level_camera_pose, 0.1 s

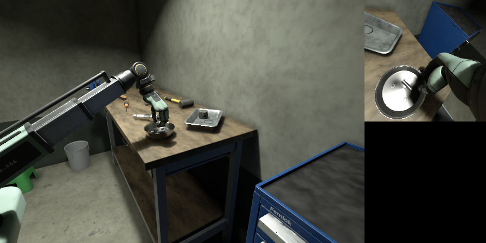R -108 317 806, -11 98 18, 82 19 -53, 27, tips 15 25 125, 21 68 125, 4 68 125, -12 68 121. Camera 1041, 0 37 93, 100 1 0
R473579452489598518582519447027t500500500i500500500m500500500r500500500

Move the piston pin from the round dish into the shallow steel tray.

R473579454496600503597504477028t500501500r500499500
